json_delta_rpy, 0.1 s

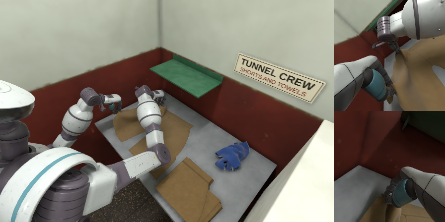R 946 -76 90, 23 3 -97, 84 -51 18, 0, tips 21 48 154, 32 67 156, 5 66 155. L 686 114 159, 19 6 -98, -94 30 -17, 0, tips 21 -41 153, 26 -62 154, 6 -59 154. Base. Camera -3 -545 952, 69 29 -67, 39 -92 0

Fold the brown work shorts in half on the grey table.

{"right": {"position": {"x": -1.0, "y": -0.7, "z": 1.1}, "rotation": {"roll": -0.1, "pitch": -0.5, "yaw": 0.5}}, "left": {"position": {"x": -0.3, "y": -2.0, "z": 2.0}}}
